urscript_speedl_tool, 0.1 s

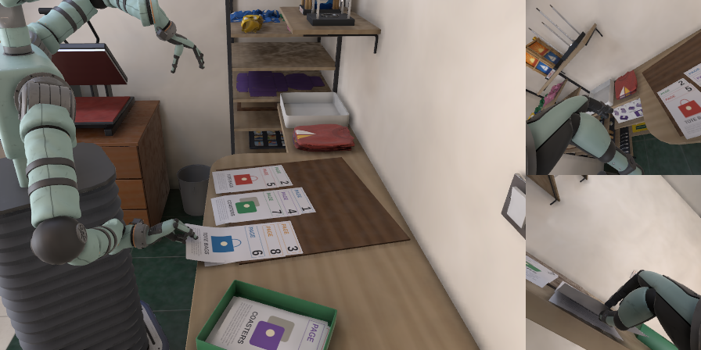R -184 686 871, 80 59 14, 60 -79 -14, 1, tips 13 27 105, 14 45 106, 5 37 63. L -240 357 1330, 0 100 0, -84 0 -54, 81, tips 13 10 103, 18 -89 104, 3 -90 105. Base. Camera 722, 0 49 87, 100 0 0

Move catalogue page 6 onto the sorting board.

speedl(in_tool([0.003, 0.014, -0.014, 0.00, 0.00, 0.00]), a=5) # right
rq_move(253) # right
set_thumb([0.000, 0.014, 0.000]) # right
set_index([0.004, -0.016, -0.007]) # right
set_middle([0.000, 0.000, 0.000]) # right
speedl(in_tool([0.000, 0.000, 0.000, 0.00, 0.00, 0.00]), a=5) # left
rq_move(0) # left
set_thumb([0.000, 0.000, 0.000]) # left
set_index([0.000, 0.000, 0.000]) # left
set_middle([0.000, 0.000, 0.000]) # left
set_base([0.000, 0.000, 0.00])
